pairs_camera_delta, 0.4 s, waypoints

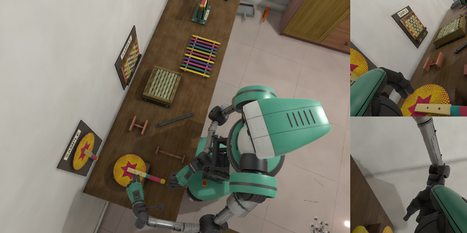R -23 340 1209, -77 20 61, -32 70 -64, 29, tips 15 17 124, 15 77 125, 7 44 74, -10 40 66, -21 39 60. L -196 351 1205, -17 -7 98, 25 96 11, 45, tips 15 -17 124, 24 -76 125, 6 -76 125, -10 -40 66, -21 -39 59. Base. Camera 1413, 5 -34 -94

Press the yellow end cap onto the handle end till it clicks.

done
